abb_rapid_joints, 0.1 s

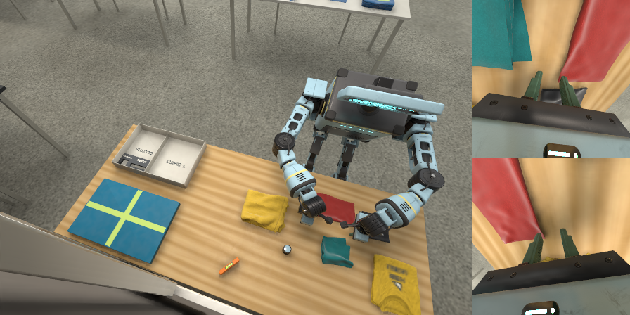R joints 124 17 -92 59 99 -96 -48, 620 -138 39, -17 2 -98, 98 0 -17, 36. L joints 125 9 -95 53 101 -96 -46, 617 85 37, -19 1 -98, -98 0 19, 35. Torso joints 312. Base. Camera 1070 -310 1136, -51 -19 -84, -32 95 -2
T_ROB_R: MoveAbsJ [123.9,17.3,-91.5,58.8,98.7,-96.0,-48.1], vmax, fine, tool0;
T_ROB_R: g_MoveTo 35.6;
T_ROB_L: MoveAbsJ [124.9,8.8,-94.6,52.7,100.8,-95.8,-46.2], vmax, fine, tool0;
T_ROB_L: g_MoveTo 35.1;
Set_torso [312.0];
Set_base [0.0,0.0,0.0];

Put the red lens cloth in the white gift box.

T_ROB_R: MoveAbsJ [125.8,18.6,-91.2,61.9,97.3,-94.5,-46.3], vmax, fine, tool0;
T_ROB_L: MoveAbsJ [127.0,10.2,-94.5,55.9,99.9,-93.8,-44.6], vmax, fine, tool0;
Set_base [-0.1,-0.1,0.0];
